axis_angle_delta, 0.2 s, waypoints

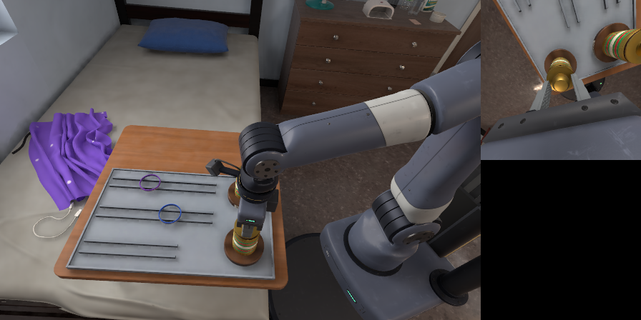R 424 -86 138, 0 -2 -100, -46 -89 1, 42. Base. Camera 566 165 644, -27 -62 -74, -94 33 7

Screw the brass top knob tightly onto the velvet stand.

position: 0.0 0.0 0.0; rotation: 0.27 -0.93 -0.24 0.2; gripper: 3.5
base: 0.0 0.0 0.0
